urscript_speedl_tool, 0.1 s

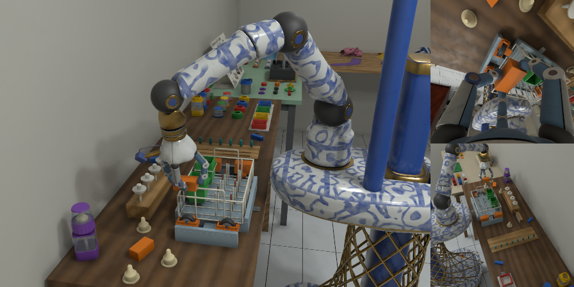R -83 513 893, 10 98 16, 18 -17 97, 42, tips 0 -7 145, 36 20 146, -34 19 146. Base. Camera 686, 0 41 91, 100 1 0

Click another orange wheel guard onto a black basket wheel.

speedl(in_tool([0.011, -0.037, 0.199, 0.00, 0.00, 0.00]), a=5)
rq_move(206)
set_thumb([0.000, 0.000, 0.000])
set_index([0.000, 0.000, 0.000])
set_middle([0.000, 0.000, 0.000])
set_base([0.000, 0.000, 0.00])
